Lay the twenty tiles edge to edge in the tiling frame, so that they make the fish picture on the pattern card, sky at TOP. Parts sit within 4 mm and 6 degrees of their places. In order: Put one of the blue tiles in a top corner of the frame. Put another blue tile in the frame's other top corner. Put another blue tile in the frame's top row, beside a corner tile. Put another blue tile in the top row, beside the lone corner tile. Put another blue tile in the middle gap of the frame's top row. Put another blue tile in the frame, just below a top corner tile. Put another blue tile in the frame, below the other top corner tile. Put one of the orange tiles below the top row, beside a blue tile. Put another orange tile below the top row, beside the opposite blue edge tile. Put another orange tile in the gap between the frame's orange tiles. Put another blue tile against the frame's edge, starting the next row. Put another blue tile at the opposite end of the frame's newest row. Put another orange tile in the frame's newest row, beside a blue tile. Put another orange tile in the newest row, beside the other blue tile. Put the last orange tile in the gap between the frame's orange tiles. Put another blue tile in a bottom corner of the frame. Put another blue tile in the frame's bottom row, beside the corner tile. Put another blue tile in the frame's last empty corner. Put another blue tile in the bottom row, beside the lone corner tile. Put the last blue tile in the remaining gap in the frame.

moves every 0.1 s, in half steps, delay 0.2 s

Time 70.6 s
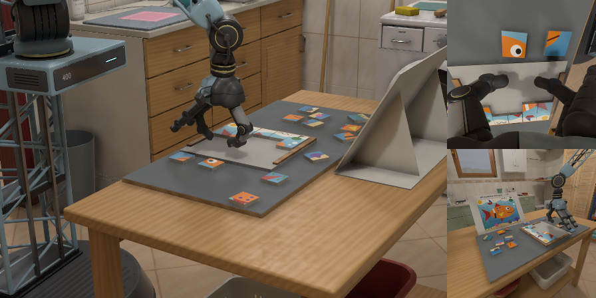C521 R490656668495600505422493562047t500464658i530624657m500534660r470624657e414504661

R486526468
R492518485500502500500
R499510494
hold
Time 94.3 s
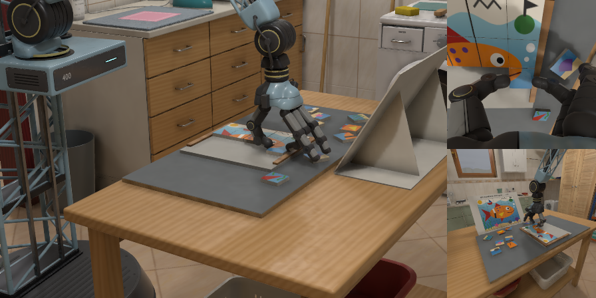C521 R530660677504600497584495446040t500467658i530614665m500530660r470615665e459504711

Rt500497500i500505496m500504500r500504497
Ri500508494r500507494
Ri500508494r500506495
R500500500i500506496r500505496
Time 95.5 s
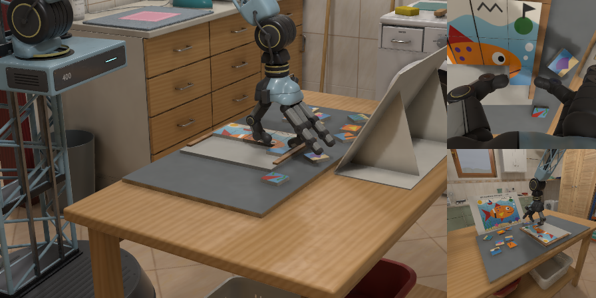C521 R530655677504600497582495443047t500464658i530624657m500534660r470622659e457502712

R493494446500562500500
R492500428502584500500
R490500415502600500500
R490498409500608500500
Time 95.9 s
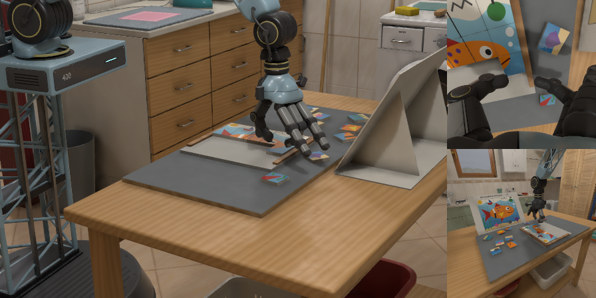C521 R528654664502600497543496410047t500464658i530624657m500534660r470622659e459503713

R489500407498610500500
R490506411498604500500
R490514423500592500500
R492522441500572500500
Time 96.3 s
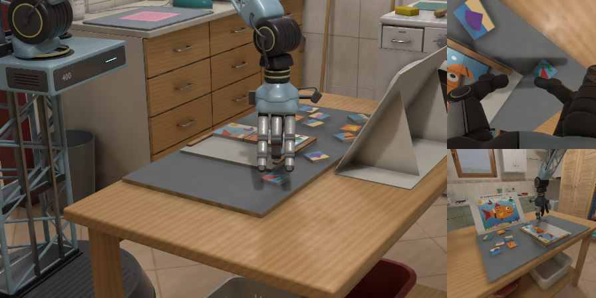C521 R526655645499600497465497406047t500464658i530624657m500534660r470622659e465511712

R494526458498548500500
R497522478498524500500
R499514492498508498500
R500506498
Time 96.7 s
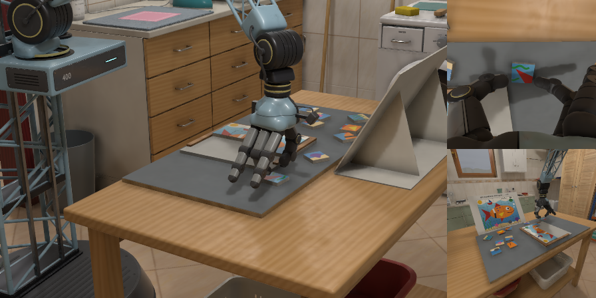C521 R525660637498600498437497422047t500464658i530624657m500534660r470622659e470519709

hold
hold
R500500500500500500500
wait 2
R500510502
R498518502
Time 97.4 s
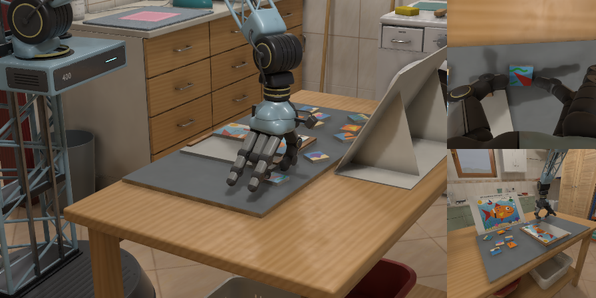C521 R525660637498600497437497422047t500464658i530624657m500534660r470622659e470519709

R498514500
R500504500
hold
hold
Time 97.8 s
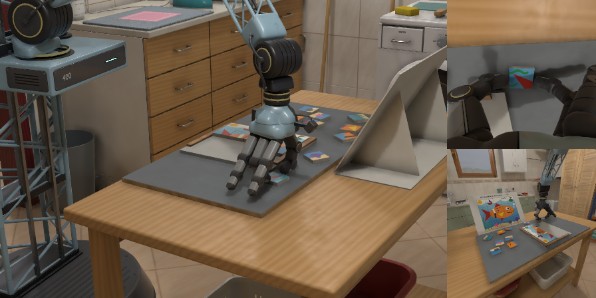C521 R525663637498600497437497422047t500464658i530624657m500534660r470622659e471520709

Rt500501500m500499500r500502498
Rt500504500m500496500
hold
Rm500495500r500503497
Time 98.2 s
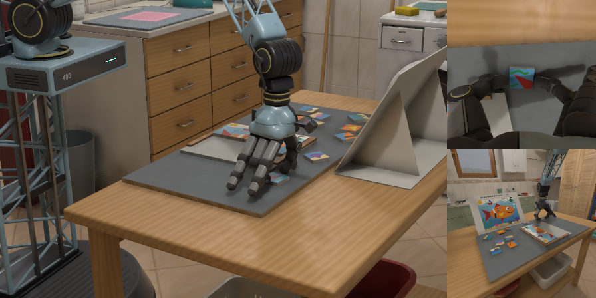C521 R525663637498600497437497422045t500465658i530624657m500533660r470621660e471520709

Rt500504500m500496500
Rt500502499i500499501m500498499r500503497
Rt500502499i500497503r500501499
Ri500496504r500499500
R500498500m500497499r500499500
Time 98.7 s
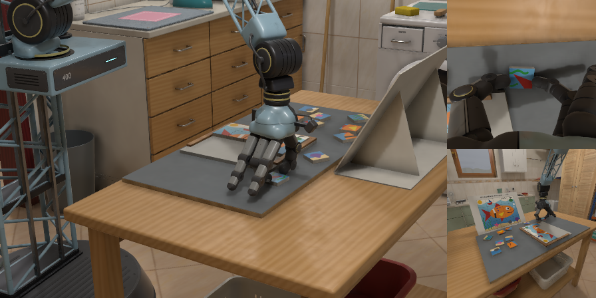C521 R525663637498600497437497422039t500468658i530623659m500530660r470620661e471520709

R500494500i500497503
R500486500
R500480500r500504497
R498474500500498500500
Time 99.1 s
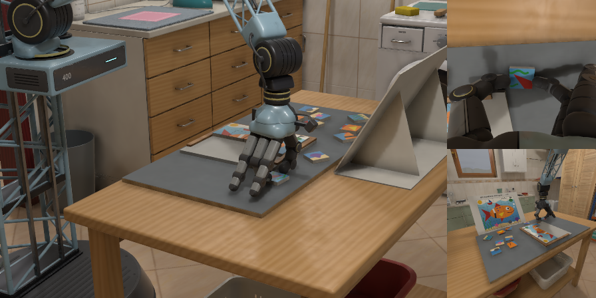C521 R525661637498600497437497422039t500468658i530619662m500530660r470614666e470519709

R495468507500488500500
R490466517500474502500i500499501
R481476535500452502500
R473490552500430500500
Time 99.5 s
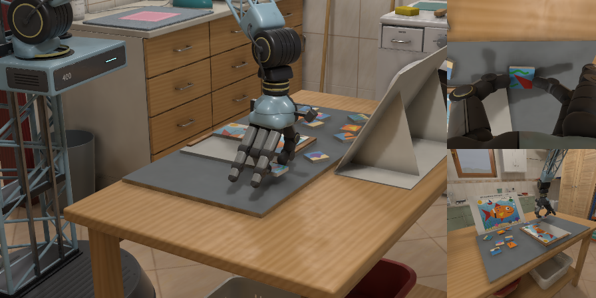C521 R523655640498600497449496414039t500468658i530619662m500530660r470618663e467514710

R464498563500412500500
R459498570498402500500
R458500574498398500500
R458498576500396500500
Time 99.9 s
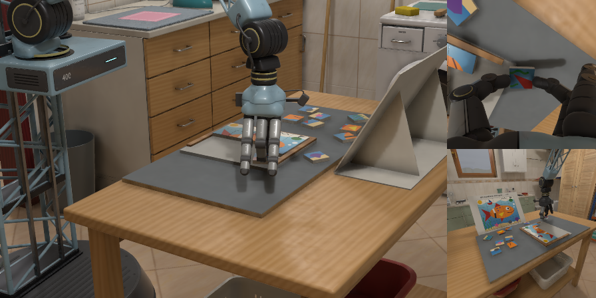C521 R517654652501600495505495400039t500468658i530618663m500530660r470618663e458503711

R458498574500394500500
R458500576500392500500
R456500577500394500500
R458500576502394500500
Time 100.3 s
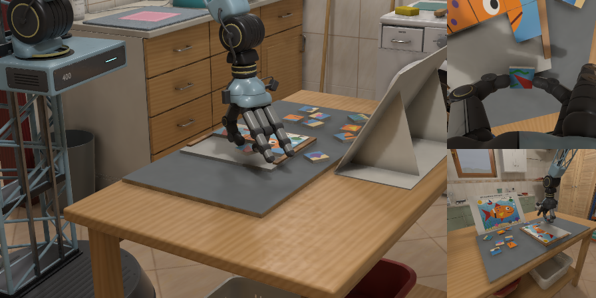C521 R507654670506600496581493442039t500468658i530618663m500530660r470618663e446493708

R458500574502394500500
R458500574502394500500
R458498574502394500500
R459500572504396499500
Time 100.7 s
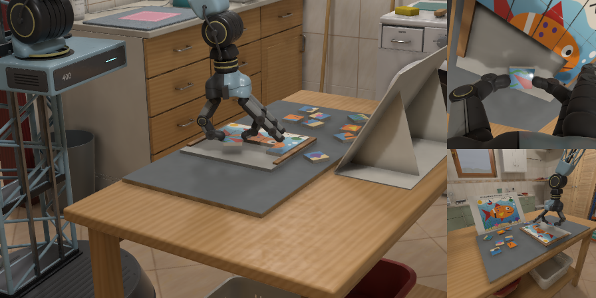C521 R499654685508600500599492509039t500468658i530618663m500530660r470618663e435487703

R462500566504404499500
R468500559504416499500
R478506543502440502500
R485512524502464502500
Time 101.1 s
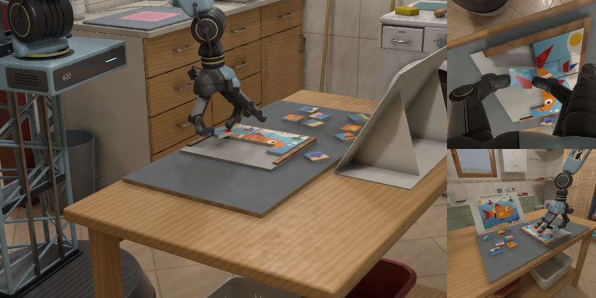C521 R491654700506600506568491573039t500468658i530618663m500530660r470618663e428486698

R493514511502484502500
R496510503502496500500
hold
hold
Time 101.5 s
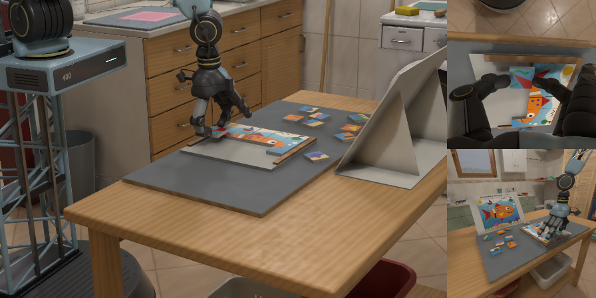C521 R489657703505600507554491584039t500468658i530618663m500530660r470618663e429487695

hold
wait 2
R500502498
R498504498
R498508498
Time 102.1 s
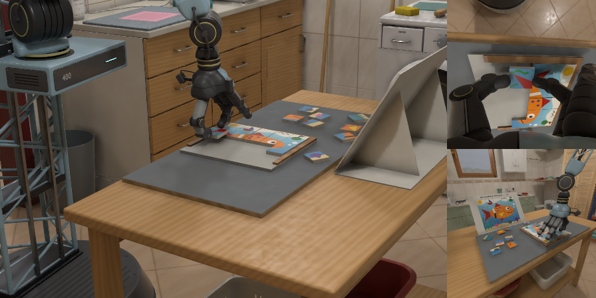C521 R489657703505600508554491583039t500468658i530618663m500530660r470618663e429487695

R498512500
R500512502
R500510502
R499506504
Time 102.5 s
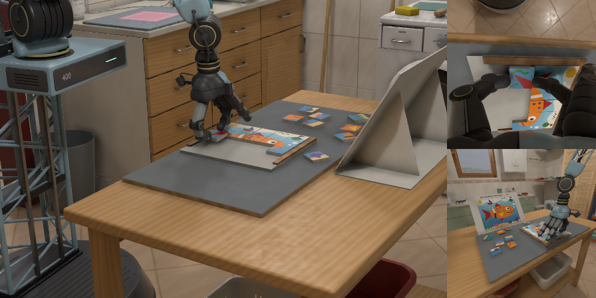C521 R488660703505600508555491583039t500468658i530618663m500530660r470618663e431489694

R499504506
hold
hold
hold
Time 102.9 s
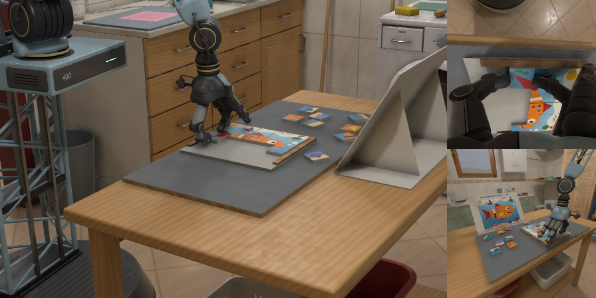C521 R488660704505600508554491583039t500467658i530618663m500530660r470618663e432489695

Rt500501500m500499500
R500496500t500499500m500499500
R500494500m500501500
R500490500
R500482500t500496500i500503497m500505500r500503498
R500476502t500497500i500505496m500504500r500504496
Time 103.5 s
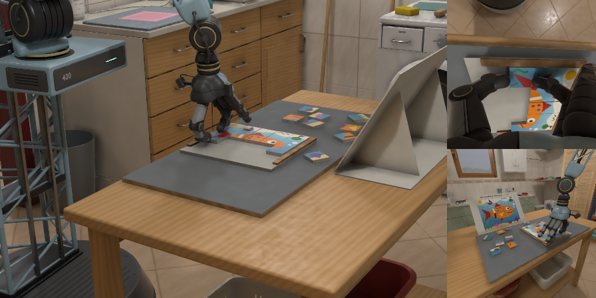C521 R488659704505600508554491583040t500467658i530618663m500530660r470618663e431488695

R509476509r500505495
R525482519
R550490538i500505496r500503497
R568496555498500500500i500504496
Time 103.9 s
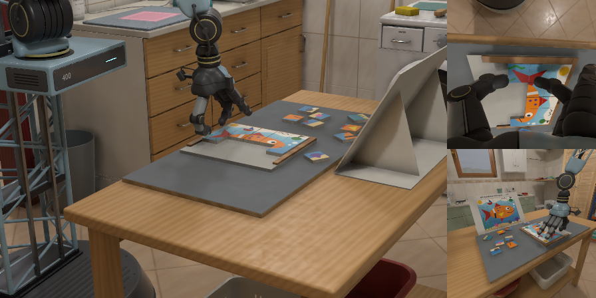C521 R491654706505600507555491583047t500464658i530621661m500534661r470618662e429486697

R586500569r500503497
R599502577496500503500r500504497
R604502581
R602500583498502500500
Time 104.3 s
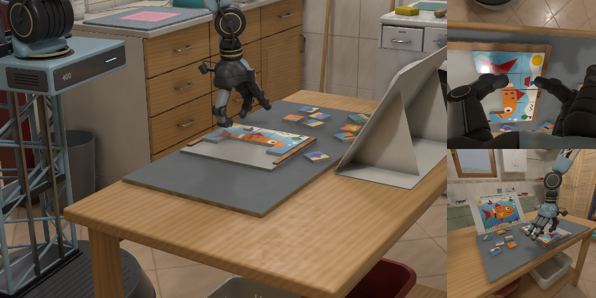C521 R511654722503600506555493583047t500464658i530624657m500534661r470617664e441490706

R602498581498502500500r500505496
R600500579496500501500r500505495
R593512574496500501500r500504496e562546542
R579520564
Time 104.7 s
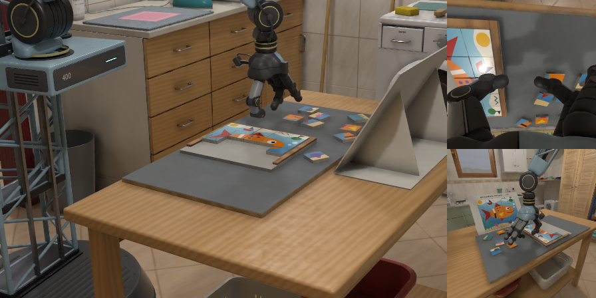C521 R533654739502600504556496583047t500464658i530625657m500534661r470623659e455498716

R554524543
R532524526
R514518510500500498500
R504510501
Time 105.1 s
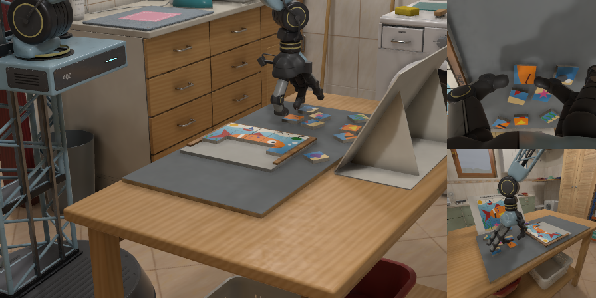C521 R543659748502600503556497583047t500464658i530625657m500534661r470625657e465507722

R500504500
hold
hold
hold
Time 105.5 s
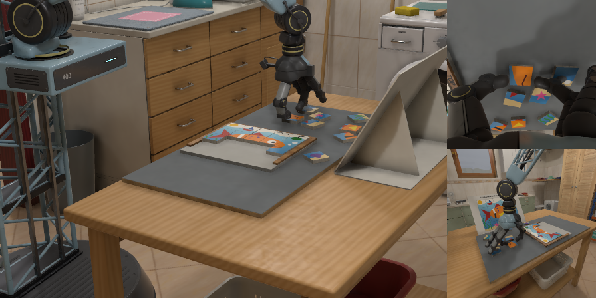C521 R544660748502600503556496583047t500464658i530625657m500534661r470625657e466508722

R498508500
R500518500
R500514500
hold
hold
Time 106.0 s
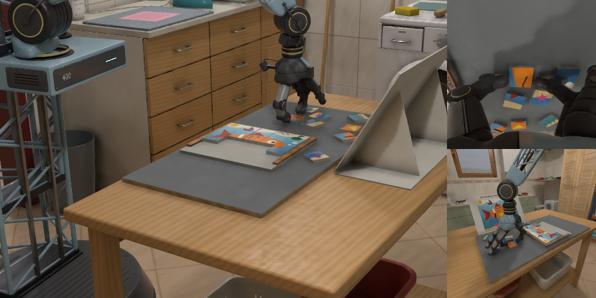C521 R544663748502600503556496583047t500464658i530625657m500534661r470625657e467509722

hold
Rt500501500m500499500
Rt500504500m500496500
hold
Rm500495500
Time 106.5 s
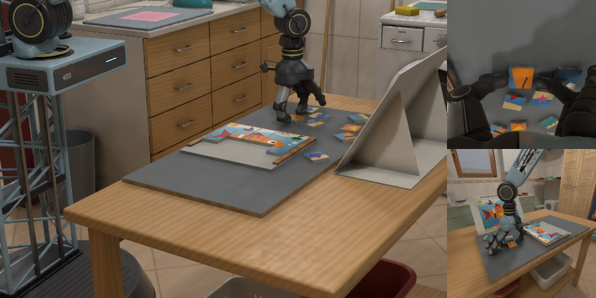C521 R544663748502600503556496583045t500465658i530625657m500533661r470625657e467509722

Rm500499500
Rt500503499i500497503m500497499r500497503
Ri500495505r500494505
Ri500493506r500493506
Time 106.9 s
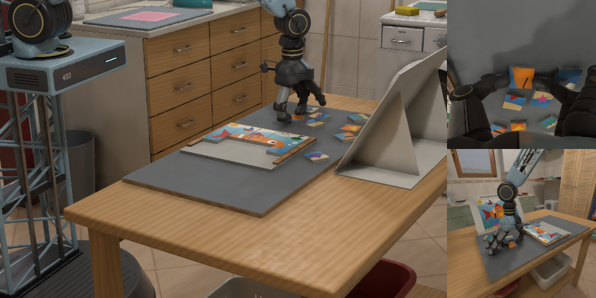C521 R544663748502600503556496583039t500467658i530624658m500530661r470624658e467509722

Rr500493505
R500494500i500498502r500495504
R500488500i500497502r500496503
R500480500
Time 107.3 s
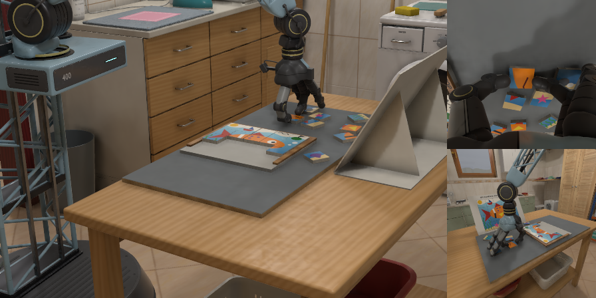C521 R544662748502600503556496583039t500467658i530618663m500530661r470616664e467509722

R500474498
R494466487i500498501r500499501
R488466471
R478476444
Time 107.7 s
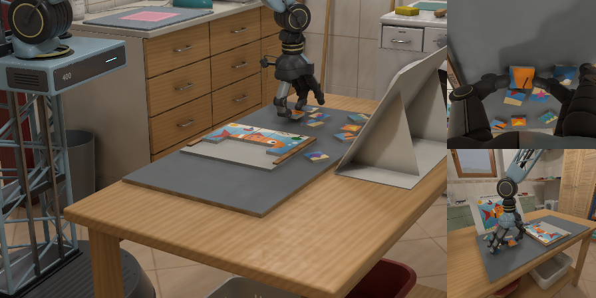C521 R543656746502600503556496583039t500468658i530614665m500530661r470614665e464506722

R471490419502500500500
R460498398504500499500
R454500385504500499500
R454498381
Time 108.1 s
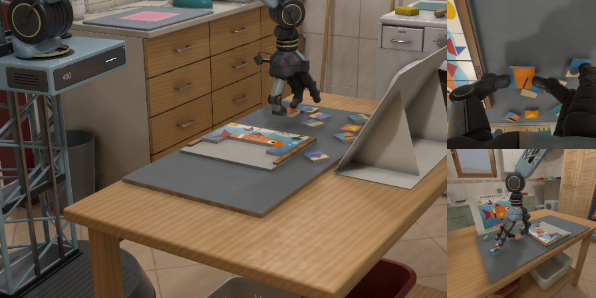C521 R536654728503600504556495583039t500468658i530613666m500530661r470614666e457502712

R454500381502500500500
R454500381502498500500
R452500381502498500500
R457500393502500498500
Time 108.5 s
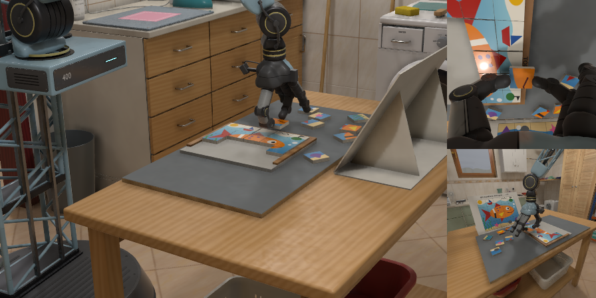C521 R526654702504600506555493584039t500468658i530613666m500530661r470614666e447500697

R466500410502500498500
R475506437502500500500
R484512460
R493512481
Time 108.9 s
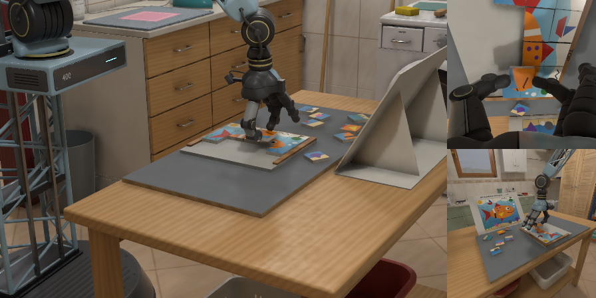C521 R519655685505600508554491583039t500468658i530613666m500530661r470614666e439500685

R499508494
hold
hold
hold
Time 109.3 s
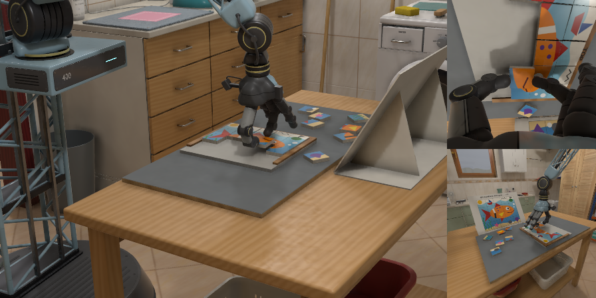C521 R519657683505600508555491583039t500468658i530613666m500530661r470614666e439501683

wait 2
R498502500
R496504499498498498500
R498508498
R500510500500500500500
R500512502
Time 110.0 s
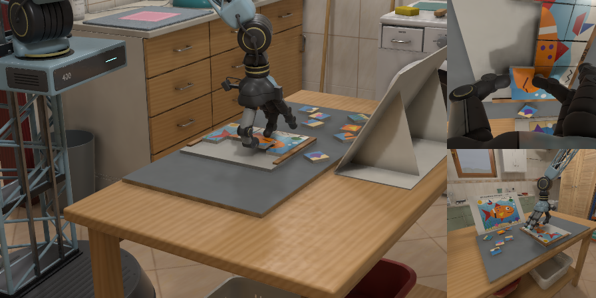C521 R518657683505600507554492584039t500468658i530613666m500530661r470614666e439501684

R502510502
R504506501
R506504501
hold
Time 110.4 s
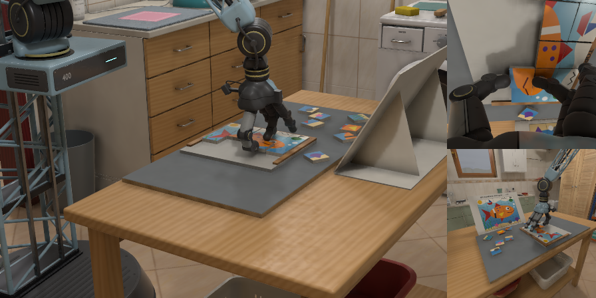C521 R519660683505600507554491584039t500468658i530613666m500530661r470614666e441503683

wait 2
Rt500501500m500499500
Rt500500499m500499500
R500494500t500499500m500501500
R500490500
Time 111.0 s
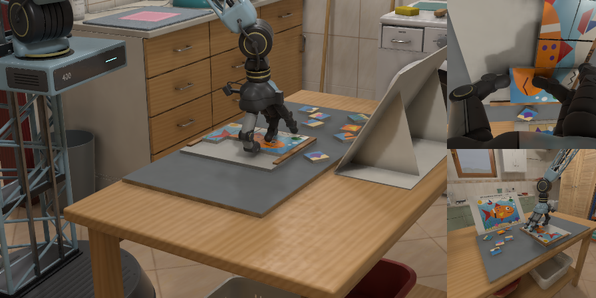C521 R519660683505600507554491584039t500467658i530613666m500530661r470614666e441503683

R500482500t500498500i500502499m500503500r500502499
R502476502t500496500i500506495m500504500r500506495
R513476506500492500500t500497500i500508494r500508494
R530482512500484500500i500508494m500502499r500505496
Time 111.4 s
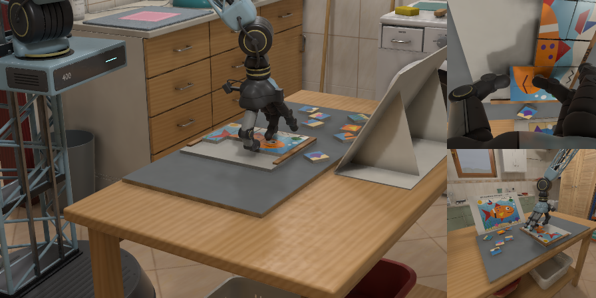C521 R519657683505600507554491584042t500466658i530615665m500532661r470616665e439501684

R560492522500470500500i500506496r500503497
R587498535500456500500r500505496
R611502543500444502500i500501499r500504496
R624502550498436500500r500504496
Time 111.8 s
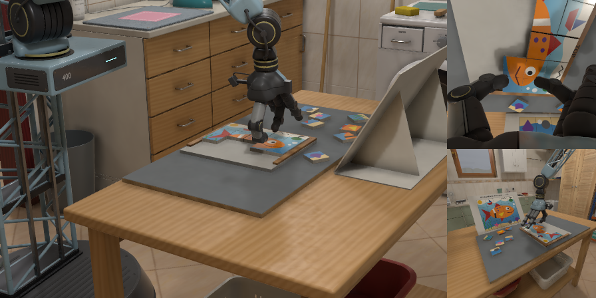C521 R529654687504600508539491592047t500464658i530624658m500534660r470620661e445506683

R630502551498432500500
R628502551498434498500
R615512547500440498500
R598520541500450498500r500501500
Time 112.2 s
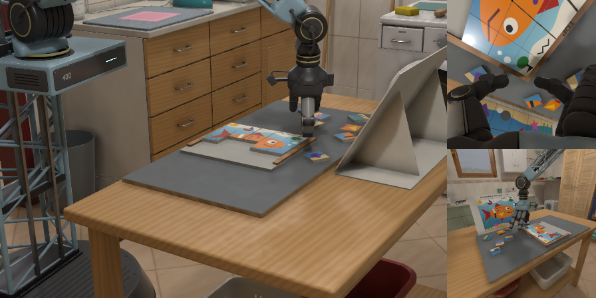C521 R555654697499600508492492599047t500464658i530623659m500534660r470624657e461525685

R571526529498464498500
R543526516498478498500
R519518507
R506510501499498496500
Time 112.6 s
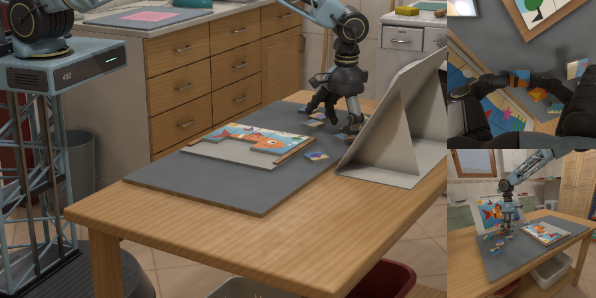C521 R574658705496600507460492591047t500464658i530623659m500534660r470625656e473540690

R500504500
hold
hold
hold
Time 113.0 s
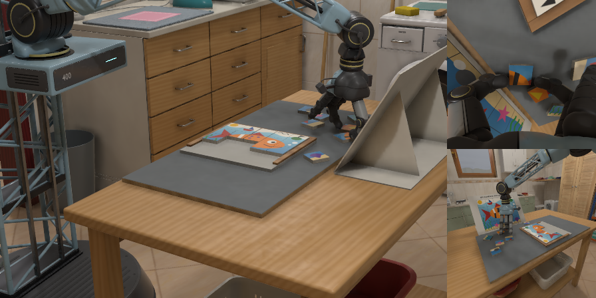C521 R575660706497600506457493590047t500464658i530623659m500534660r470625657e474541690

R498508498
R498518498
R498516498
hold
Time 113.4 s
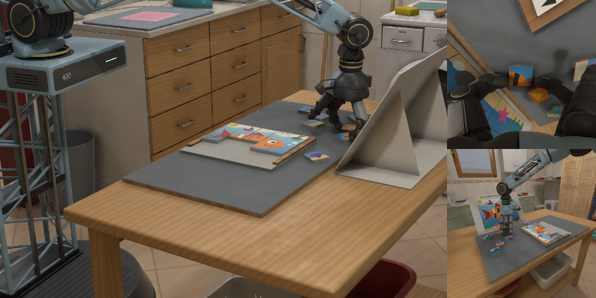C521 R575662705497600506457493590047t500464658i530623659m500534660r470625657e474542690

R500498500500502500500
hold
R500500500
Rm500498500
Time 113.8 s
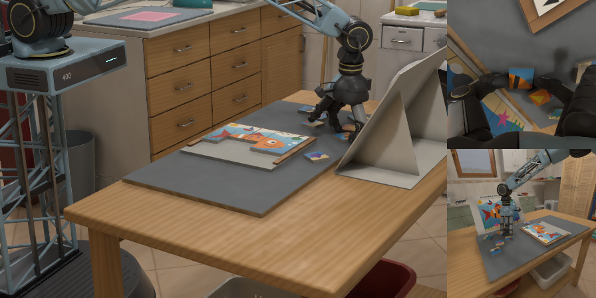C521 R575663705497600506458493591047t500464658i530623659m500534660r470625657e474542690

Rt500504500m500495500
hold
Rm500495500
Rt500501500m500500501
Rt500502499i500500499m500498499r500498502
Ri500498501r500496503
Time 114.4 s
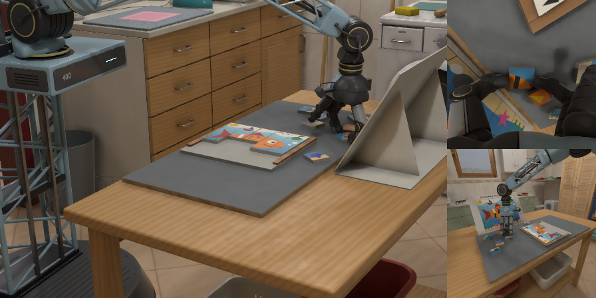C521 R575663705497600506458493591040t500467658i530623659m500530660r470625657e474542690

R500494500i500498502r500495504
R500488500t500502500i500499500r500496503
R500478500r500494505
R498472500i500501499r500494505
